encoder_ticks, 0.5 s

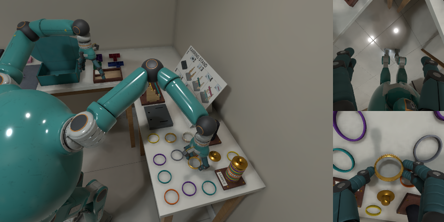R joints 138 41 110 109 73 73 3, 293 -589 42, 1 1 -100, 47 88 1, 53, tips 0 -35 145, 12 35 146, -12 34 146. L joints 135 60 -71 107 -66 99 -9, 439 80 190, 0 0 -100, 0 -100 0, 126, tips 0 75 145, 12 -74 147, -12 -74 147. Torso joints 342. Base. Camera -178 -639 758, 67 29 -69, 45 -89 6
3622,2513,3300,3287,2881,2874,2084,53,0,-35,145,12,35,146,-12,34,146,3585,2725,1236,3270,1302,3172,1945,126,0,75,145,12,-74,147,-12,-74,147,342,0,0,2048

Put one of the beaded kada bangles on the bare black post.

3672,2478,3245,3109,2793,2981,2153,38,0,-27,144,12,29,145,-12,29,146,3585,2725,1235,3270,1301,3172,1945,126,0,75,145,12,-74,147,-12,-74,147,342,0,0,2048
